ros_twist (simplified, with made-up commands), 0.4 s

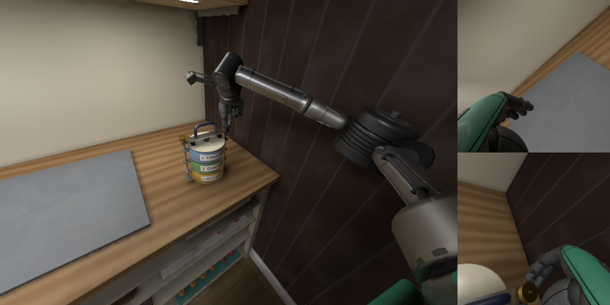R 636 -231 200, -1 -1 -100, 86 -51 0, 28, tips 15 23 124, 25 66 126, 7 67 126, -10 41 57, -22 41 51. L 418 331 313, 0 0 -100, -98 -17 0, 96, tips 15 12 123, 21 -106 124, 4 -106 125, -13 -107 122, -28 -104 102. Base. Camera 149 -33 462, 74 -32 -59, -36 -93 5

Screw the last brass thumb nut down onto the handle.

right_twist: {linear: {x: -0.001, y: 0.002, z: 0.000}, angular: {x: 0.01, y: 0.01, z: 1.67}}
right_gripper: {position: 0.031}
right_thumb: {thumb_x: 0.001, thumb_y: 0.005, thumb_z: 0.000}
right_index: {index_x: -0.001, index_y: 0.008, index_z: 0.000}
right_middle: {middle_x: 0.000, middle_y: 0.007, middle_z: 0.000}
right_ring: {ring_x: 0.001, ring_y: -0.004, ring_z: 0.016}
right_little: {little_x: 0.002, little_y: -0.002, little_z: 0.012}
left_twist: {linear: {x: 0.000, y: 0.000, z: 0.000}, angular: {x: 0.00, y: 0.00, z: 0.00}}
left_gripper: {position: 0.096}
left_thumb: {thumb_x: 0.000, thumb_y: 0.000, thumb_z: 0.000}
left_index: {index_x: 0.000, index_y: 0.000, index_z: 0.000}
left_middle: {middle_x: 0.000, middle_y: 0.000, middle_z: 0.000}
left_ring: {ring_x: 0.000, ring_y: 0.000, ring_z: 0.000}
left_little: {little_x: 0.000, little_y: 0.000, little_z: 0.000}
cmd_vel: {linear: {x: 0.000, y: 0.000}, angular: {z: 0.000}}
